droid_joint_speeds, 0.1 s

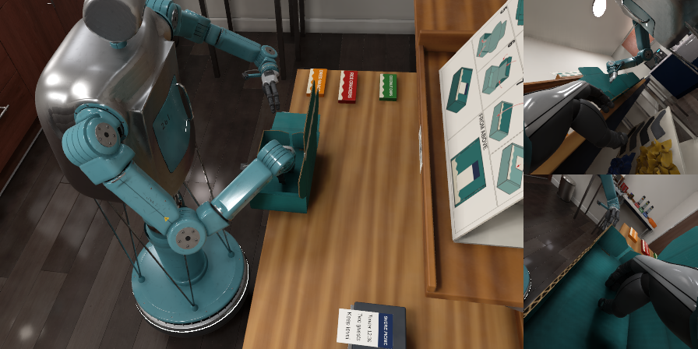R joints 37 12 -39 98 53 -83 -37, 427 -4 877, 1 1 -100, 10 99 1, 27, tips 16 29 123, 21 70 125, 4 72 125. L joints -1 53 -17 69 152 -79 -123, 338 328 827, 25 -71 -65, -21 62 -76, 55, tips 15 -12 124, 21 -82 125, 4 -82 125. Torso joints 330. Base. Camera 622 -919 1977, -18 63 -76, 98 17 -10

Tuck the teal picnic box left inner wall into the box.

[-0.01, 0.00, 0.00, -0.03, 0.00, 0.02, -0.02, 0.64, 0.000, 0.000, 0.000, 0.000, 0.000, 0.000, 0.000, 0.000, 0.000, 0.06, -0.61, 0.36, -0.02, -0.58, 0.07, 0.19, 0.43, 0.000, 0.000, 0.000, 0.000, 0.000, 0.000, 0.000, 0.000, 0.000, 0.007, 0.000, 0.000, 0.00]
